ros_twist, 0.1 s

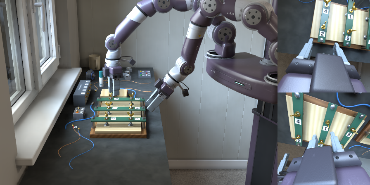R 507 -350 151, 0 1 -100, 6 -100 -1, 43. L 396 -190 127, 57 -25 -79, -40 -92 0, 66. Base. Camera 981 1051 687, -37 -86 -34, -92 39 0

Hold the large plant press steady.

right_twist: {linear: {x: 0.015, y: -0.013, z: -0.023}, angular: {x: 0.00, y: 0.00, z: 0.00}}
right_gripper: {position: 0.043}
left_twist: {linear: {x: 0.044, y: -0.009, z: -0.108}, angular: {x: 0.00, y: 0.00, z: 0.00}}
left_gripper: {position: 0.066}
cmd_vel: {linear: {x: 0.000, y: 0.000}, angular: {z: 0.00}}
